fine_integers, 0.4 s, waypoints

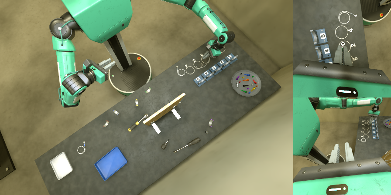R 420 -133 550, -27 83 -48, 95 31 0, 16. L 586 465 187, -11 -33 -94, -93 36 -2, 4. Base. Camera 818 -134 1183, -22 7 -97, 57 82 -8
42043,-13301,55024,-12677,-17539,-7565,1608,58593,46542,18673,16070,-23453,3081,361,0,0,0

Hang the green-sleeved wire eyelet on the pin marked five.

42008,-13356,55039,-12641,-17549,-7601,1608,58023,45720,26673,6369,-27244,1269,0,-4,-5,0
